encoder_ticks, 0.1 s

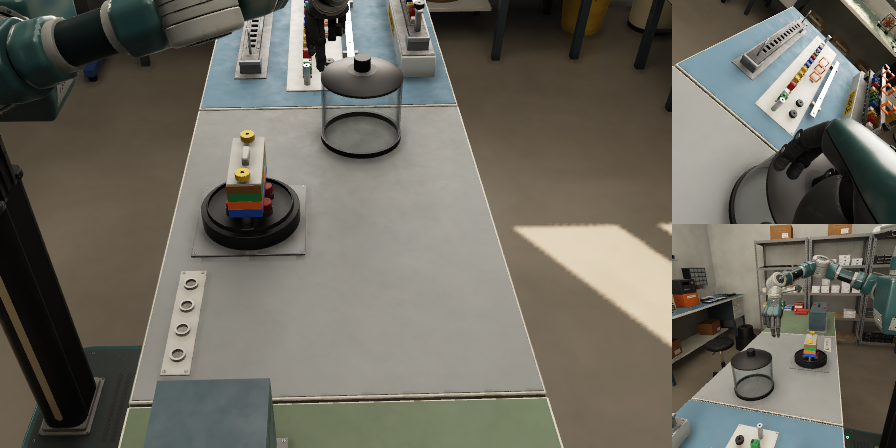R joints 112 10 -113 78 -37 50 131, 523 155 236, -1 0 -100, -12 99 0, 47, tips 15 16 124, 24 77 126, 6 78 125, -9 40 65, -22 39 59. Torso joints 737. Base. Camera 536 -1034 832, 1 76 -65, 100 -2 0
3318,2167,763,2937,1631,2616,3533,47,15,16,124,24,77,126,6,78,125,-9,40,65,-22,39,59,737,0,0,2048

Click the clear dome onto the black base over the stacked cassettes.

3294,2057,746,2770,1637,2609,3592,47,14,16,124,24,77,126,6,78,125,-9,40,65,-21,39,58,737,0,0,2048
